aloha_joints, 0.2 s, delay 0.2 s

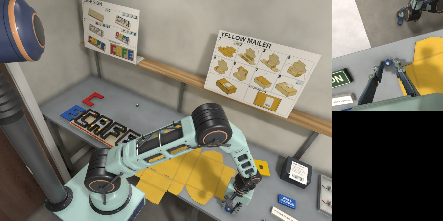R joints 56 50 5 99 -8 31 -46, 339 -397 808, -1 1 -100, -1 100 1, 33. Torso joints 394. Base. Camera -203 -332 1760, 66 36 -66, 52 -85 5
[0.979, 0.880, 0.092, 1.732, -0.141, 0.545, -0.806, 0.24, 0.394, 0.000, 0.000, 0.000]

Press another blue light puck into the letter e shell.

[0.977, 0.889, 0.090, 1.730, -0.142, 0.535, -0.804, 0.24, 0.394, 0.000, 0.000, 0.000]
